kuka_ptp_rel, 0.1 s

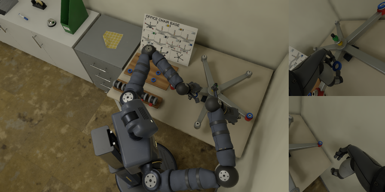R joints 116 20 -89 98 -102 101 -85, 531 -39 1099, 0 0 -100, 94 -34 0, 35, tips 15 22 124, 24 72 126, 7 72 126, -10 40 66, -21 39 60. L joints 100 57 -103 131 55 -89 99, 471 229 914, 0 0 -100, -92 -39 0, 17, tips 17 -25 106, 17 -68 107, 6 -45 62, -10 -43 56, -22 -42 51. Torso joints 616. Base. Camera 91 -404 2300, 4 47 -88, 95 -29 -11

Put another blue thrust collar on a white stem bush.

R: PTP_REL {A1 0.10, A2 0.00, A3 0.07, A4 -0.10, A5 0.09, A6 0.06, A7 -0.11}
L: PTP_REL {A1 0.55, A2 -4.08, A3 0.27, A4 0.07, A5 0.78, A6 0.17, A7 0.02}
L: GRIP(2.0)
SET_torso({t1 -1.2})
